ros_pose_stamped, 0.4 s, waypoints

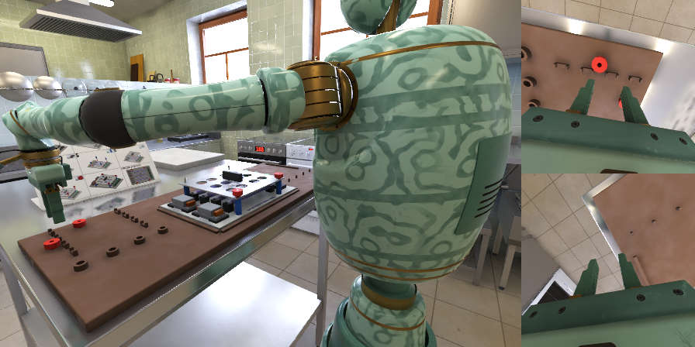R 520 -336 164, 0 0 -100, 0 100 0, 34. L 474 637 88, 0 0 -100, 97 23 0, 44. Base. Camera -257 586 323, 77 -58 -26, -60 -80 -3
right_pose: {position: {x: 0.5196, y: -0.3363, z: 0.1639}, orientation: {x: 0.002, y: 1.000, z: 0.000, w: 0.000}}
right_gripper: {position: 0.0337}
left_pose: {position: {x: 0.4742, y: 0.6371, z: 0.0884}, orientation: {x: 0.620, y: 0.784, z: 0.001, w: 0.001}}
left_gripper: {position: 0.0439}
base: {forward: 0.0000, left: 0.0000, turn_left: 0.000}

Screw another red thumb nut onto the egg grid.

right_pose: {position: {x: 0.5193, y: -0.3361, z: 0.1640}, orientation: {x: 0.002, y: 1.000, z: -0.001, w: 0.000}}
left_pose: {position: {x: 0.4735, y: 0.6373, z: 0.0886}, orientation: {x: 0.620, y: 0.784, z: 0.001, w: 0.001}}
base: {forward: 0.0125, left: 0.0019, turn_left: -0.082}
